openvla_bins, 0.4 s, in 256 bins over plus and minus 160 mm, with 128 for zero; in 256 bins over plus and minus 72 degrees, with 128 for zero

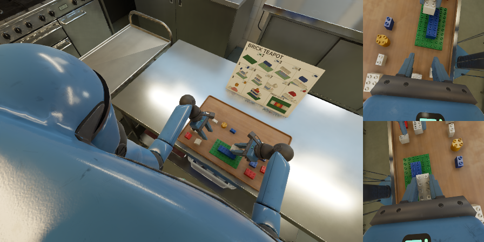R 275 142 819, -52 8 85, 56 -72 41, 31. L 138 68 864, 49 69 53, -56 72 -41, 46. Base. Camera 1696, 0 -50 -87

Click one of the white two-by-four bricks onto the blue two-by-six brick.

119 140 126 128 129 129 0 99 104 140 129 127 127 125 128 128 128
